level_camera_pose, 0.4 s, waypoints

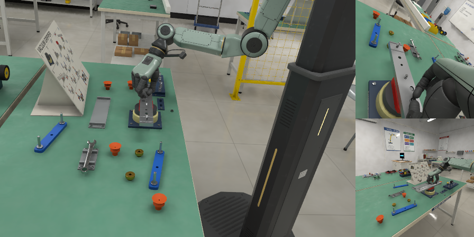R -68 542 1133, -2 100 -4, -57 -5 -82, 0, tips 22 42 129, 24 68 131, 8 53 77, -13 50 69. Base. Camera 1432, 6 48 87, 99 -11 0
R483636533498600496443495418000t500500500i500500500m500500500r500500500 B500500500

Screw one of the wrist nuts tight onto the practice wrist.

R483636534496600498410495456000t501511495i502489494m500500499r500501499
